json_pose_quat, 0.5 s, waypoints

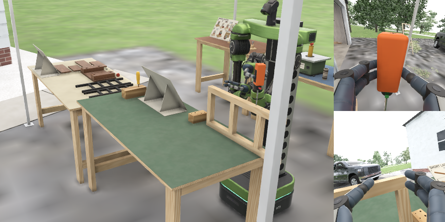R 415 48 1084, 90 -34 26, -34 -94 -7, 59, tips 0 -39 146, 12 38 147, -12 38 147. L 615 473 1282, 43 90 -12, 90 -43 0, 35, tips 0 26 144, 12 -26 146, -12 -26 146. Base. Camera 1955 1692 1815, -51 -77 -38, -84 55 0
{"right": {"position": [0.415, 0.048, 1.084], "rotation": [0.115, 0.592, -0.130, 0.787], "gripper": 0.059, "thumb": [0.000, -0.039, 0.146], "index": [0.012, 0.038, 0.147], "middle": [-0.012, 0.038, 0.147]}, "left": {"position": [0.615, 0.473, 1.282], "rotation": [0.353, -0.633, -0.401, -0.560], "gripper": 0.035, "thumb": [0.000, 0.026, 0.144], "index": [0.012, -0.026, 0.146], "middle": [-0.012, -0.026, 0.146]}, "base": [0.000, 0.000, 0.000]}

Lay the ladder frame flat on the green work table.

{"right": {"position": [0.398, 0.048, 0.958], "rotation": [0.105, 0.698, -0.082, 0.704]}, "left": {"position": [0.616, 0.478, 1.284], "rotation": [0.353, -0.632, -0.400, -0.562], "gripper": 0.020, "thumb": [0.000, -0.008, 0.129], "index": [0.012, 0.005, 0.133], "middle": [-0.012, 0.003, 0.135]}}
